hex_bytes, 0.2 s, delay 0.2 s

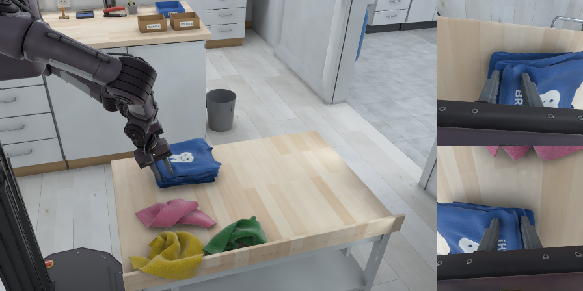R -169 849 1071, 33 94 10, -90 35 -26, 32. L -209 850 1201, 34 94 10, 90 -35 27, 32. Base. Camera 1713, 1 56 83, 100 -2 0

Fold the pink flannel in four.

7F68207F0800800800B588097EB7F581A7FF800B50800800800
